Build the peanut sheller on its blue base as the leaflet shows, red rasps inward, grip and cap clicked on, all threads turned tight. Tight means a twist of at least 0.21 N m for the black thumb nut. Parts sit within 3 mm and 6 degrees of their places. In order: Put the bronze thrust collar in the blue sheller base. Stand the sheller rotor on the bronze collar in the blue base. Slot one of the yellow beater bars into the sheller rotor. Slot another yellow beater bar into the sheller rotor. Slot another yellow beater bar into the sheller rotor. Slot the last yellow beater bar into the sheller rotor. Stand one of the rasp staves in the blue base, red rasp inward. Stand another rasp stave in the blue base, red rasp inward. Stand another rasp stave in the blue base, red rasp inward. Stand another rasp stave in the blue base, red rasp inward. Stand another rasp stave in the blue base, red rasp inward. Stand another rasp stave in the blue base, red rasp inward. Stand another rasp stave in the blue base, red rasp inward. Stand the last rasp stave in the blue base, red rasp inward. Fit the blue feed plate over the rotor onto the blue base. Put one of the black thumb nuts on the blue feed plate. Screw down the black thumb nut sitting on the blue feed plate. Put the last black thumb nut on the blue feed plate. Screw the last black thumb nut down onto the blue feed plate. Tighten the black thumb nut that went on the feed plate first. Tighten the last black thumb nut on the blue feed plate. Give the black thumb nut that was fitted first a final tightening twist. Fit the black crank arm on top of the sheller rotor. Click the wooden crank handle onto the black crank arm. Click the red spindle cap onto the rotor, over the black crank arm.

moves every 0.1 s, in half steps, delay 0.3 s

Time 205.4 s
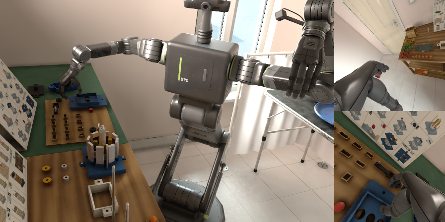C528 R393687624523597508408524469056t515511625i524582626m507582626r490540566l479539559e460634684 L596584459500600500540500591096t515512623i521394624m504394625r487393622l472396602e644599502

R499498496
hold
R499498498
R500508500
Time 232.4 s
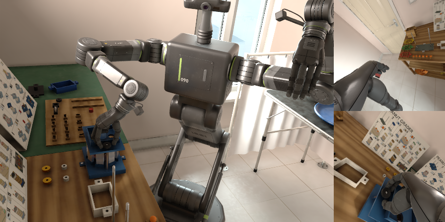C528 R458669496500600500407500464032t515524624i524571626m506570626r490541566l479539559e429607562 L595584459500600500540500591096t515512623i521394624m504394625r487393622l472396602e644599502

R535498505t503506500e514494485
R516498541e491492511
R488496553t499500500e473496532
R466500537t499499500e475496532
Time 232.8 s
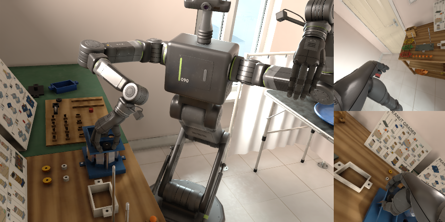C528 R460670489500600501407500464032t515523624i524570625m506569625r490541566l479539559e432608558 L596585458500600500540500592096t515512623i521394624m504394625r487393622l472396602e644599502

R461500505m499494498e487500517
R483498468m500498500e509502489
R510500448e528502465
R531498468t503504499m500501500e528504465
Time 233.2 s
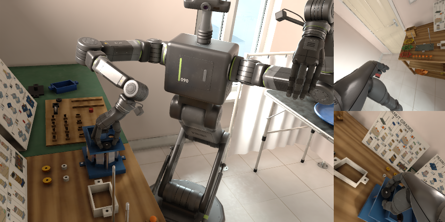C528 R458670496500600500407500464032t515524625i524571626m507570626r490541566l479539559e429606562 L595584459500600500540500591096t515512623i521394624m504394625r487393622l472396602e644599502

R535498505t504506499e512502485
R516500541t501502500e489500512
R488496553
R466500537m499495499
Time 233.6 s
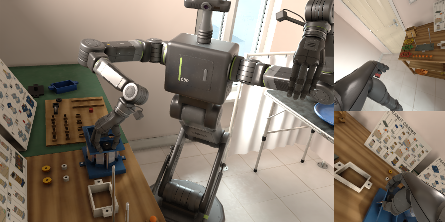C528 R460670489500600501407500464032t514523624i524570625m506569625r490541566l479539559e432607558 L596585458500600500540500591096t515512623i521394624m504394625r487393622l472396602e644599502

R461500505m499494499
R483500468m500498500
R511498450
R531498468m500501500
